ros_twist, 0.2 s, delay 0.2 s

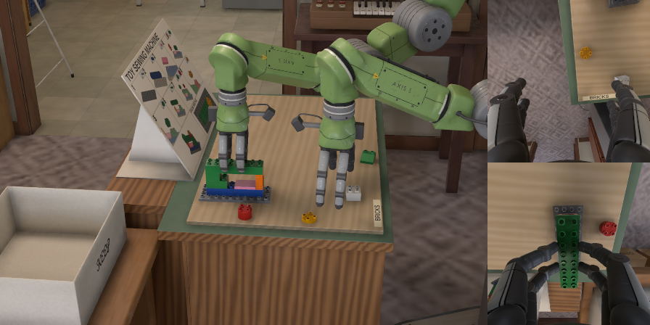R 622 -141 94, 0 0 -100, 35 94 0, 25, tips 19 -21 145, 18 21 145, -18 20 145, -18 -21 145. L 466 72 136, 0 0 -100, -51 -86 0, 126, tips 18 74 147, 18 -74 147, -18 -74 147, -18 74 147. Base. Camera 968 1285 891, -22 -85 -48, -97 26 -2

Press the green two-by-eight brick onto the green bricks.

right_twist: {linear: {x: -0.002, y: 0.000, z: 0.002}, angular: {x: 0.00, y: 0.00, z: 0.00}}
right_gripper: {position: 0.031}
right_thumb: {thumb_x: 0.000, thumb_y: -0.011, thumb_z: 0.000}
right_index: {index_x: 0.000, index_y: 0.010, index_z: 0.001}
right_middle: {middle_x: 0.000, middle_y: 0.010, middle_z: 0.001}
right_ring: {ring_x: 0.000, ring_y: -0.005, ring_z: 0.001}
left_twist: {linear: {x: -0.002, y: -0.001, z: 0.001}, angular: {x: 0.00, y: 0.00, z: 0.00}}
left_gripper: {position: 0.126}
left_thumb: {thumb_x: 0.000, thumb_y: 0.000, thumb_z: 0.000}
left_index: {index_x: 0.000, index_y: 0.000, index_z: 0.000}
left_middle: {middle_x: 0.000, middle_y: 0.000, middle_z: 0.000}
left_ring: {ring_x: 0.000, ring_y: 0.000, ring_z: 0.000}
cmd_vel: {linear: {x: 0.000, y: 0.000}, angular: {z: 0.00}}
